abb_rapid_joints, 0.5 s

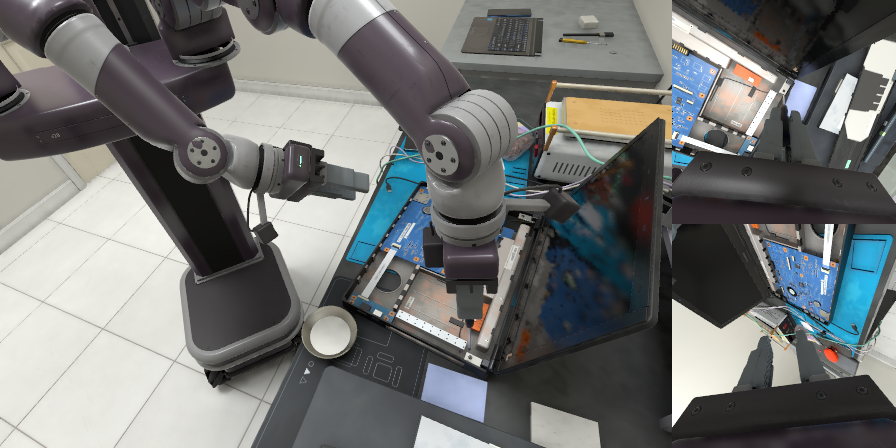R joints -44 43 50 47 112 35 166, 432 326 936, 14 86 -49, -60 -32 -73, 31. L joints 18 73 6 37 0 51 -141, 656 377 894, 21 6 -98, 82 -55 14, 11. Torso joints 736. Camera 811 177 1291, -66 19 -73, 38 92 -10
T_ROB_R: MoveAbsJ [-43.5,43.4,49.8,46.6,112.4,34.8,165.8], vmax, fine, tool0;
T_ROB_R: g_MoveTo 31.0;
T_ROB_L: MoveAbsJ [17.5,73.1,5.7,37.4,0.2,50.9,-140.9], vmax, fine, tool0;
T_ROB_L: g_MoveTo 11.2;
Set_torso [735.7];

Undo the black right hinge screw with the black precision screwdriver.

T_ROB_L: MoveAbsJ [17.6,74.8,5.2,36.1,0.4,51.0,-157.5], vmax, fine, tool0;
T_ROB_L: g_MoveTo 0.0;
